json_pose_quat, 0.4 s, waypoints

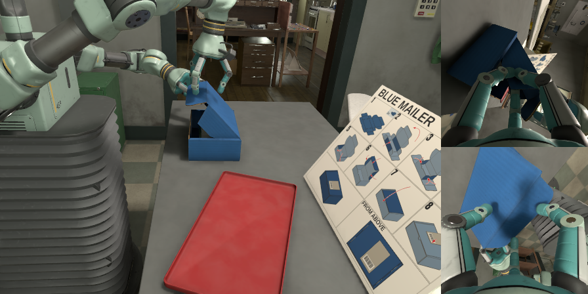R 511 -16 1037, -15 0 -99, -99 -6 15, 84, tips 0 -50 146, 43 25 147, -43 25 146. L 520 120 953, 75 -54 -37, 62 42 66, 4, tips 0 7 147, 8 -2 146, -13 -6 148. Base. Camera 478 -897 1308, 9 88 -47, 100 -8 4
{"right": {"position": [0.511, -0.016, 1.037], "rotation": [0.052, 0.725, -0.685, -0.054], "gripper": 0.084, "thumb": [0.000, -0.050, 0.146], "index": [0.043, 0.025, 0.147], "middle": [-0.043, 0.025, 0.146]}, "left": {"position": [0.520, 0.120, 0.953], "rotation": [0.561, 0.537, 0.629, 0.045], "gripper": 0.004, "thumb": [0.000, 0.007, 0.147], "index": [0.008, -0.002, 0.146], "middle": [-0.013, -0.006, 0.148]}, "base": [0.000, 0.000, 0.000]}

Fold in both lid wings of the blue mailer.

{"right": {"position": [0.510, 0.000, 1.035], "rotation": [0.081, 0.707, -0.698, -0.078], "gripper": 0.085, "index": [0.043, 0.025, 0.146]}, "left": {"rotation": [0.560, 0.538, 0.629, 0.045], "gripper": 0.000, "thumb": [0.000, 0.004, 0.145], "index": [0.005, -0.002, 0.145], "middle": [-0.005, -0.004, 0.145]}}
